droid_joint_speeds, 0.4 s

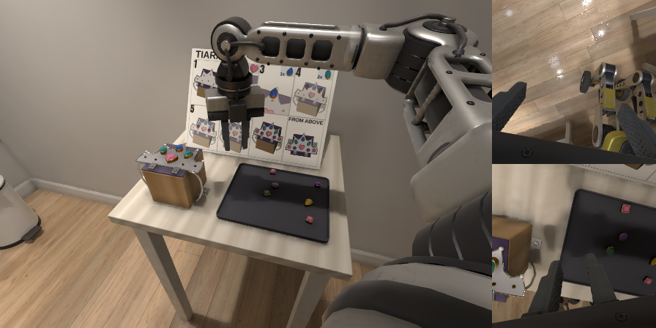R joints 105 59 -101 98 -82 91 -114, 454 -305 898, 1 0 -100, -47 -88 0, 29. L joints 20 117 15 115 -50 109 -149, 259 362 1090, 0 0 -100, 0 -100 0, 110. Torso joints 303. Base. Head -39 39. Camera 106 -54 1187, 60 -49 -63, -63 -78 0

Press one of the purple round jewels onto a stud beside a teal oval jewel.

[-0.18, 0.65, -0.23, 0.40, -0.29, -0.31, -0.22, 0.74, 0.01, -0.01, -0.01, 0.01, -0.01, -0.01, 0.01, 0.00, 0.005, 0.000, 0.000, 0.000, 0.00, 0.00]
